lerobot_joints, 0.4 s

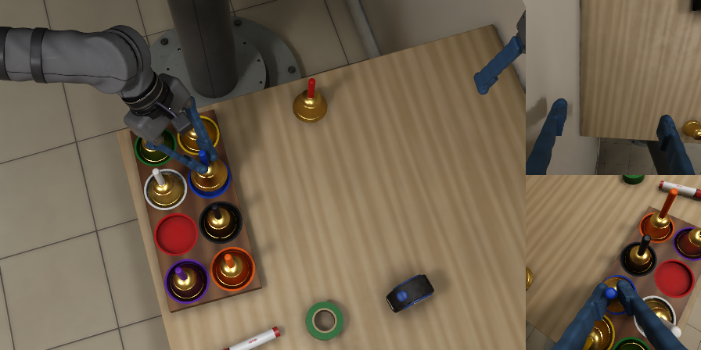R joints 90 49 -97 117 -132 70 -159, 556 -129 107, 41 28 -87, 56 -83 0, 10. L joints 88 -14 62 60 46 148 68, 652 368 242, 0 0 -100, -16 -99 0, 124. Camera 976 -143 1199, -31 8 -95, 35 94 -3
{"right_j1.pos": 89.8, "right_j2.pos": 48.7, "right_j3.pos": -97.0, "right_j4.pos": 117.4, "right_j5.pos": -132.0, "right_j6.pos": 70.1, "right_j7.pos": -158.6, "right_grip.pos": 8, "left_j1.pos": 88.2, "left_j2.pos": -13.8, "left_j3.pos": 61.6, "left_j4.pos": 60.1, "left_j5.pos": 46.2, "left_j6.pos": 148.2, "left_j7.pos": 68.1, "left_grip.pos": 100}

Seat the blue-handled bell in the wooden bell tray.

{"right_j1.pos": 89.1, "right_j2.pos": 48.8, "right_j3.pos": -97.3, "right_j4.pos": 117.2, "right_j5.pos": -132.8, "right_j6.pos": 69.5, "right_j7.pos": -158.3, "right_grip.pos": 0, "left_j1.pos": 88.2, "left_j2.pos": -13.8, "left_j3.pos": 61.6, "left_j4.pos": 60.1, "left_j5.pos": 46.1, "left_j6.pos": 148.2, "left_j7.pos": 68.1, "left_grip.pos": 100}
